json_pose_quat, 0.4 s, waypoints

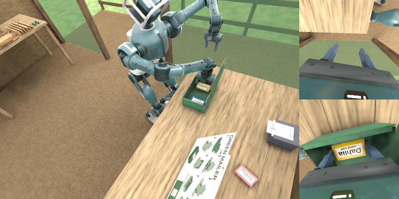R 469 45 836, -1 1 -100, 97 22 0, 89. L 346 293 945, -2 1 -100, -100 0 2, 65. Base. Camera 817 -639 1744, -50 32 -80, 70 70 -16
{"right": {"position": [0.469, 0.045, 0.836], "rotation": [0.007, -0.623, -0.783, -0.003], "gripper": 0.089}, "left": {"position": [0.346, 0.293, 0.945], "rotation": [0.001, 0.708, -0.707, -0.011], "gripper": 0.065}, "base": [0.000, 0.000, 0.000]}

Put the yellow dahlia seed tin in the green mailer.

{"right": {"position": [0.470, 0.044, 0.817], "gripper": 0.104}}
